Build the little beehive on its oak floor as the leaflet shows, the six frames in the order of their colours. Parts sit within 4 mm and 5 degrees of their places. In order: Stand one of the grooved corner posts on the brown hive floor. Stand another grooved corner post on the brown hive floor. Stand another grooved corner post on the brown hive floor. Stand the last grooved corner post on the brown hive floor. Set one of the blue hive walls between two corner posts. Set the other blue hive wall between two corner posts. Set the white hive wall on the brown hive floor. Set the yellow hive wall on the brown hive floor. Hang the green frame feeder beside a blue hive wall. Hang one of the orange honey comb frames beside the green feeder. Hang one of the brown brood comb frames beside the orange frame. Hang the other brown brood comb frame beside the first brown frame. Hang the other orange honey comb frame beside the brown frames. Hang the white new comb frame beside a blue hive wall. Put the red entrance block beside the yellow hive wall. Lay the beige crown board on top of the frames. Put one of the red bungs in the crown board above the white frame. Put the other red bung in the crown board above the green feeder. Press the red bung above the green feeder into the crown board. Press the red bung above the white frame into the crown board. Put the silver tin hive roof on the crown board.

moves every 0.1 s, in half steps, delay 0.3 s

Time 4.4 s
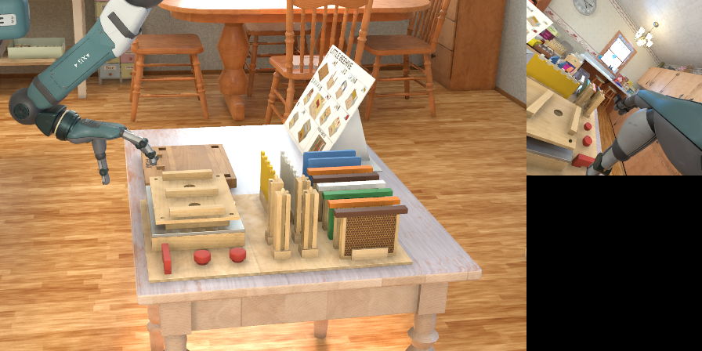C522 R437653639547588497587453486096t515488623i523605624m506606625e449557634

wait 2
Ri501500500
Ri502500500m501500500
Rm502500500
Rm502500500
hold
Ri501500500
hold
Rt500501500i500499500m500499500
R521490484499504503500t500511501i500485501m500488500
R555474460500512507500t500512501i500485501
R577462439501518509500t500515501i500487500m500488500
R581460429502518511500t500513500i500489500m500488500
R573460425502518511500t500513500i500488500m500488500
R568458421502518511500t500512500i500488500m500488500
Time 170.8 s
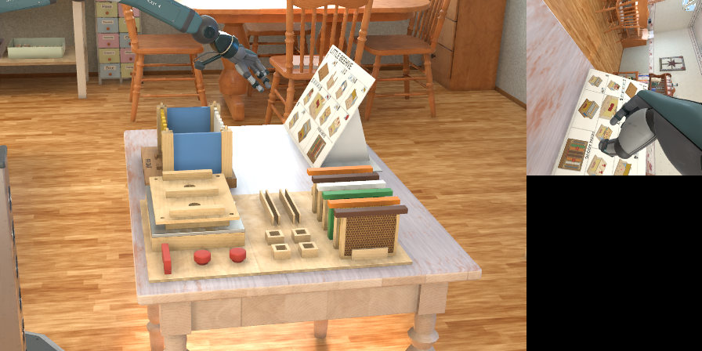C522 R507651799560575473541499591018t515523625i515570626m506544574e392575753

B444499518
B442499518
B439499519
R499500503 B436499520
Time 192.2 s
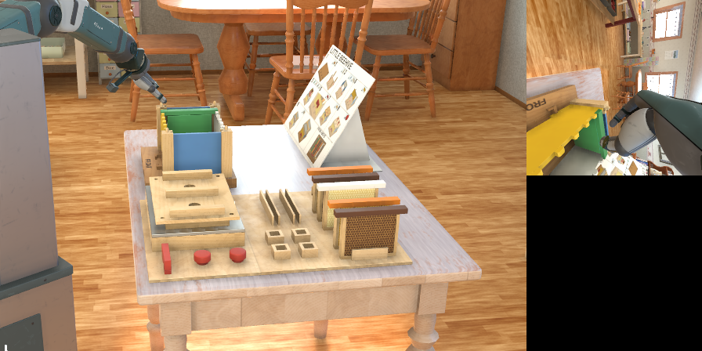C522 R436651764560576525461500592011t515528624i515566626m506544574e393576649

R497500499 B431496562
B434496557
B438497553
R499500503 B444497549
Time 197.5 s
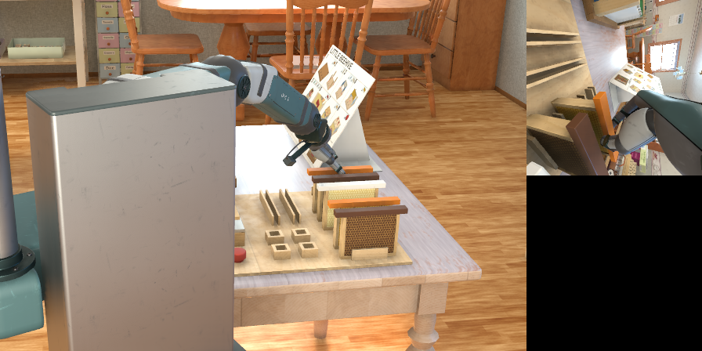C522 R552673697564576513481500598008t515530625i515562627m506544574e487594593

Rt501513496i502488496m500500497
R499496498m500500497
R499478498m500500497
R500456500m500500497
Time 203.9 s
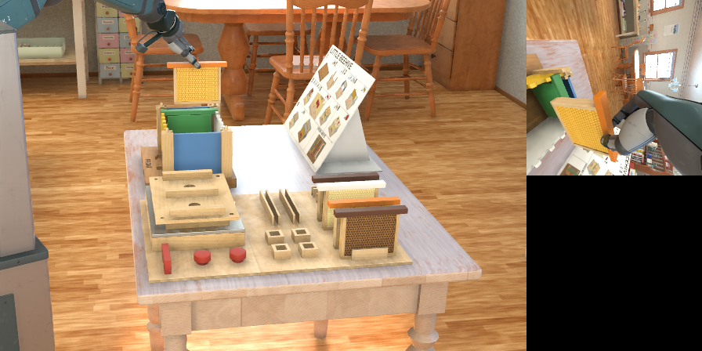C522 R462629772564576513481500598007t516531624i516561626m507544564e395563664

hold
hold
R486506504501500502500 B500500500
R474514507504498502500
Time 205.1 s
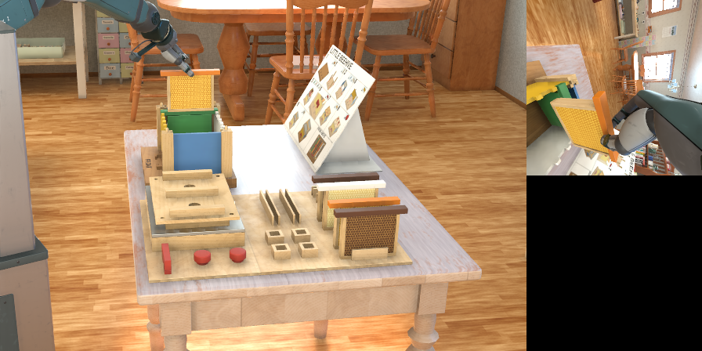C522 R457636774563577514480498598007t516531624i516561626m507544564e393564665

R499516498
R499506498
hold
hold
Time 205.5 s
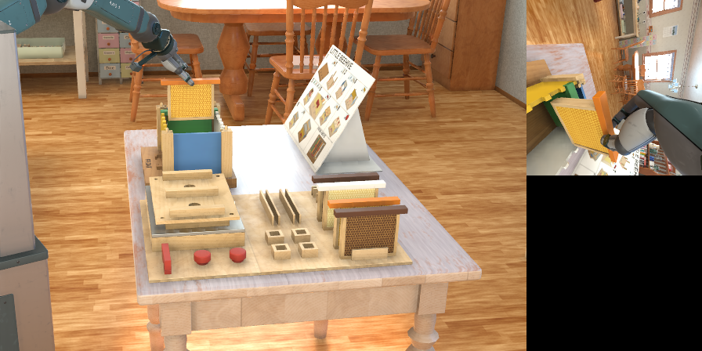C522 R457642774563577514480498598007t516531624i516561626m507544564e394567666

R498528501502500499500
R497558502503500498500
R498572504
R499566506503500498500
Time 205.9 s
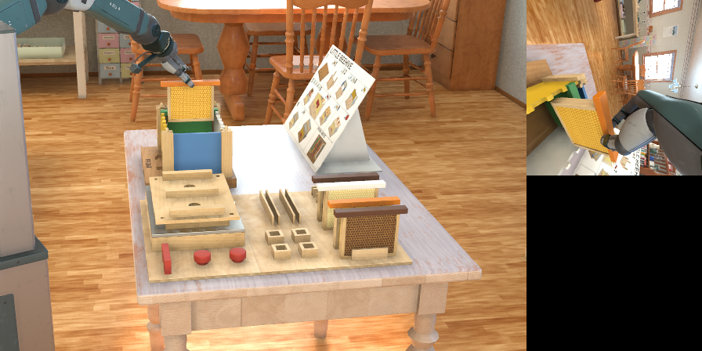C522 R457642774563576515480498598007t516531624i516561626m507544564e394568666

R499558503
R499544503
R498524501
hold
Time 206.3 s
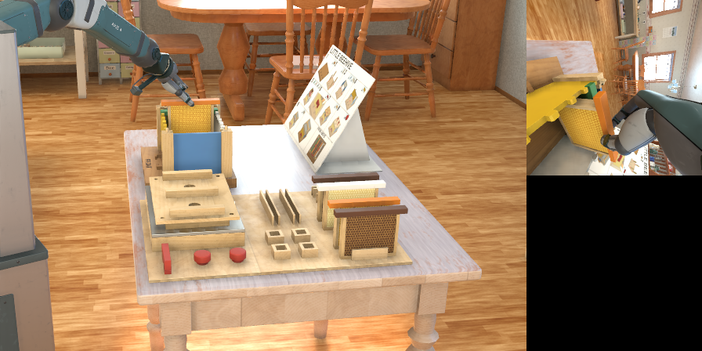C522 R457657775564575516480496598007t516531624i516561626m507544564e395576668

hold
hold
hold
R500502500498500501500
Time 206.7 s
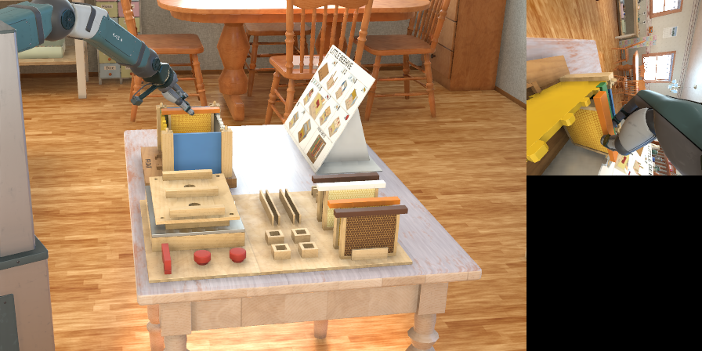C522 R457662775564575517480496598007t516531624i516561626m507544564e395581669

R500506500497500502500
R501508502
R499506503
R498506501
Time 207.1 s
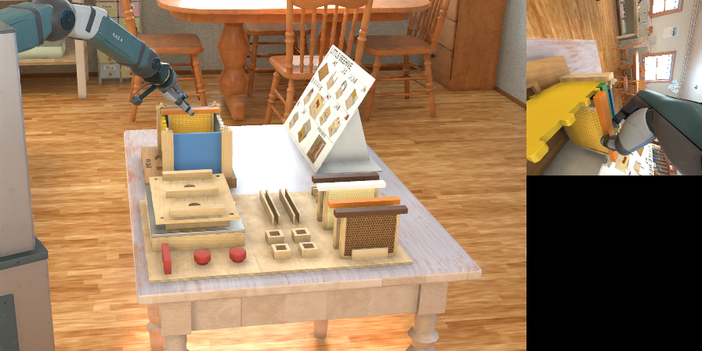C522 R457662775563576516480496598007t516531624i516561626m507544564e395582669

R499504498
hold
R500502500
hold
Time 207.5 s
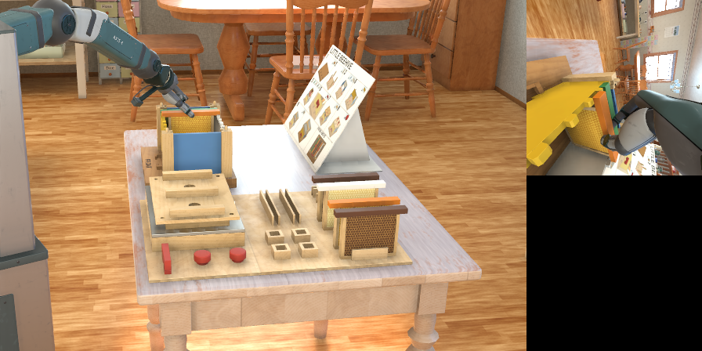C522 R457664776563576516480497598007t516531624i516560625m507544564e395584669

hold
R501502502t500506498i501494498
Rt500501500i500501500
Rt500498500i500503500
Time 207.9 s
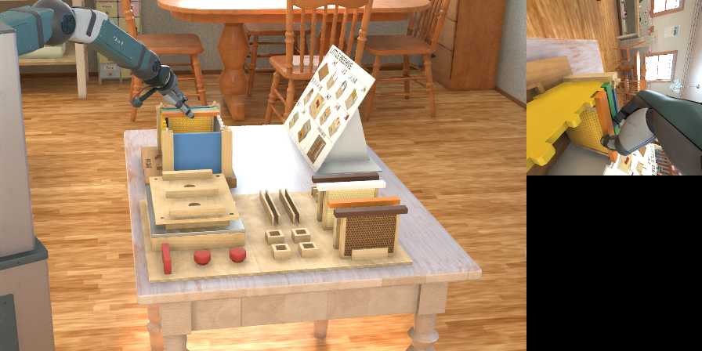C522 R457664775563576516480497598007t516531624i516560625m507544564e395584669

Rt500498500i500504500
hold
Rt500499500
R500494500i499504501
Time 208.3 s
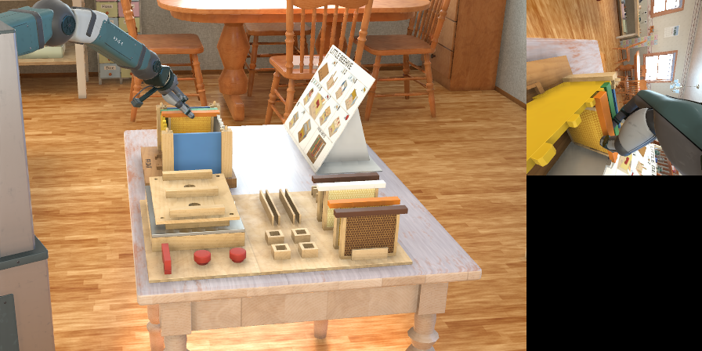C522 R457664776563576516480497598009t516528624i516560625m507544564e395584669

R499480498t500501500i499505501
R499462498i499505501
R502446499
R513444491500502500500m500499504
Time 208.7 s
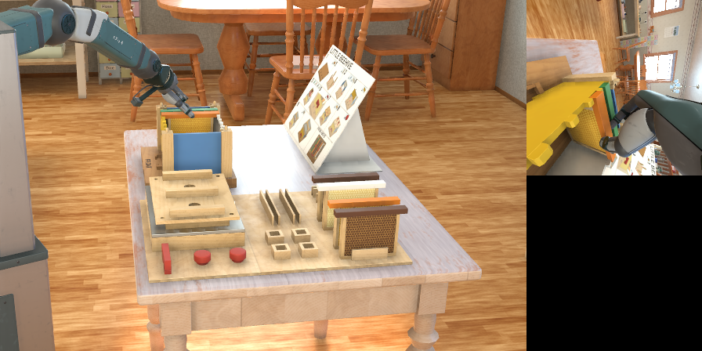C522 R457663776563576516480497598011t516527624i516561625m507544564e395584669

R535456480498504501500
R558472468497508499500m500498505
R573488458497510499500i500499500m500500507
R580500451499512498500
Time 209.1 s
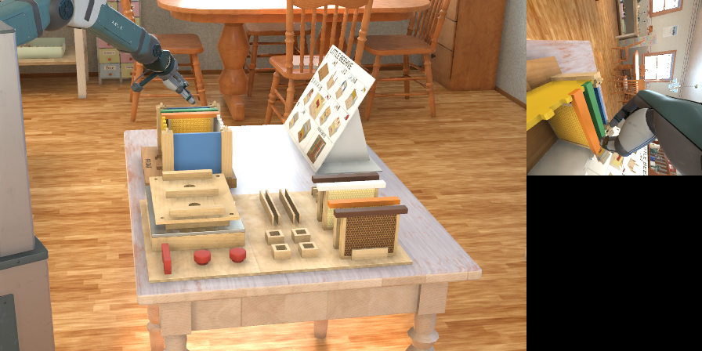C522 R458653774563576515481497598011t516528624i515566626m507543565e395576668

R583504447499512498500t499500500
R580504444497512499500
R579502442497512499500m499501501
R561502454497510499500
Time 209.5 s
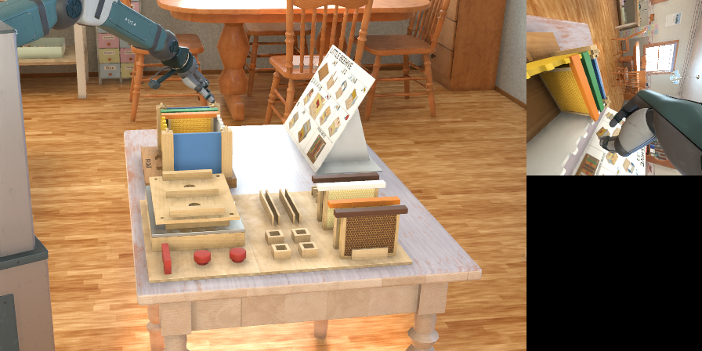C522 R473650765565576509488498599011t516528624i515566626m507543572e400575665

R532500475
Rm500500501
hold
hold
